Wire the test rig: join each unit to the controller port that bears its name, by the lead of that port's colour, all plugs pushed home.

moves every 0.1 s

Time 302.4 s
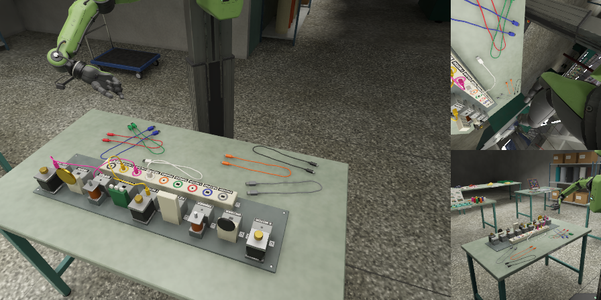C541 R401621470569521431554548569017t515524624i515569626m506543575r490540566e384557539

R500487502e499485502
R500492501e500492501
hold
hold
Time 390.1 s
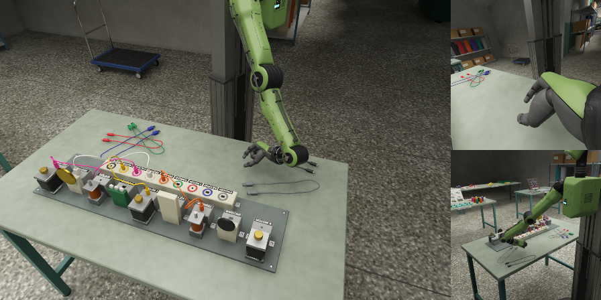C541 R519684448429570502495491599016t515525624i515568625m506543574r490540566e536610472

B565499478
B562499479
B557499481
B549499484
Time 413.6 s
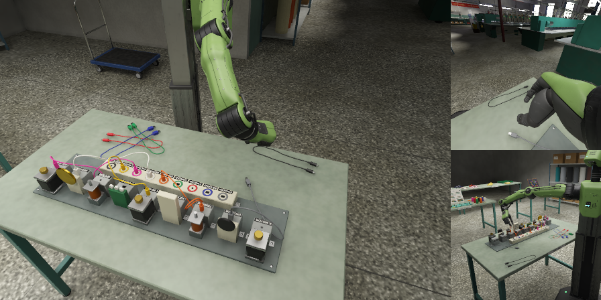C541 R522637422487587547597501525017t515524624i515569625m507543574r490540566e491570455

R500523500e500522500
R501523500e500522500
R500521499e500522500
R500521499e500522500
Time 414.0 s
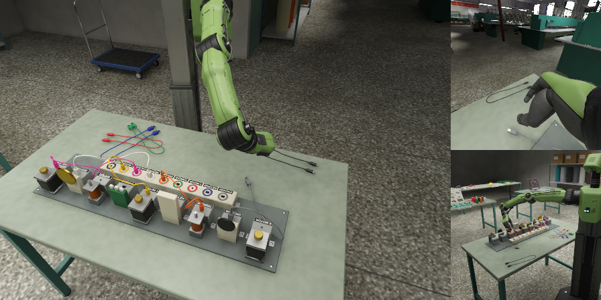C541 R522645422487587547597501525017t515524624i515569625m507543574r490540566e491580455

R500523500e500522500
R501524500e500522500
R500523500e500522500
R500521499e500522500
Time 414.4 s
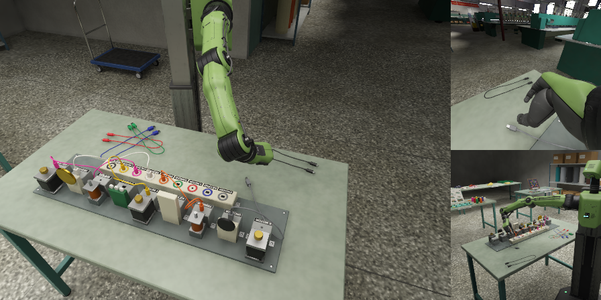C541 R522657422487587547597501525017t515524624i515569625m507543574r490540566e491590455

R500522499e500522500
R500523500e500522500
R500523500e500522500
R500523500e500522500
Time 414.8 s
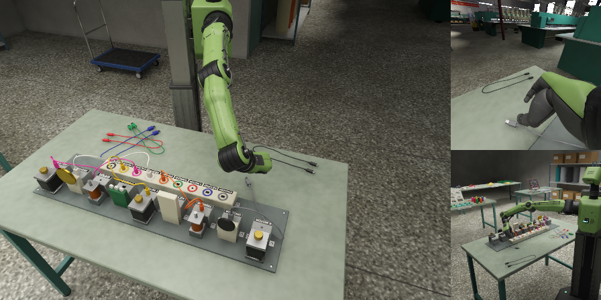C541 R522666422487587547597501525017t515524624i515569625m507543574r490540566e491600455

R500523499e500522500
R500522499e500522500
R500521500e500522500
R501518500e501521500
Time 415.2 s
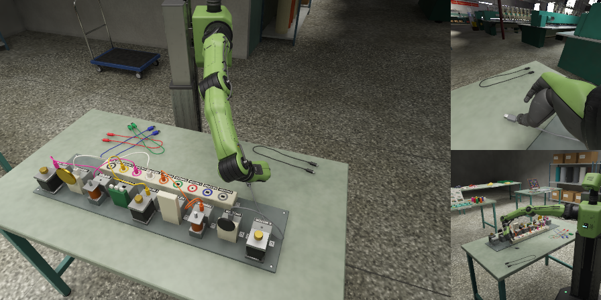C541 R522676422487587547597501525017t515524624i515569625m507543574r490540566e491610455

R501515500e501519500
R500511500e501513500
R500507501e500508500
hold
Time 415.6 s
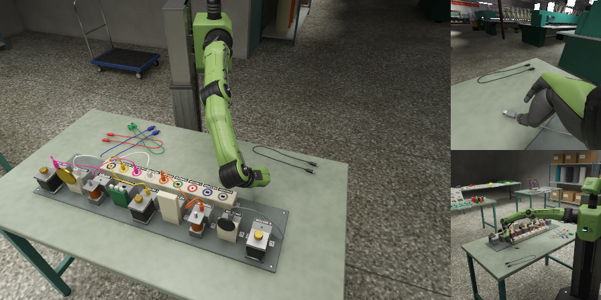C541 R522681422487587548597501525017t515524624i515569625m507543574r490540566e491616455

hold
hold
R497512509502499500500
R494523517504498500500
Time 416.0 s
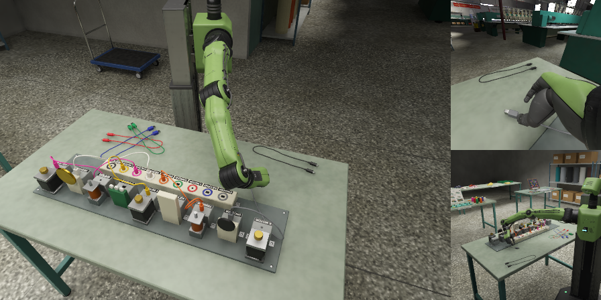C541 R521685425487586549597500526017t515524624i515569625m507543574r490540566e490616455

R494523517504499500500
R496517512
R498514507500500500500
R499512504498500500500
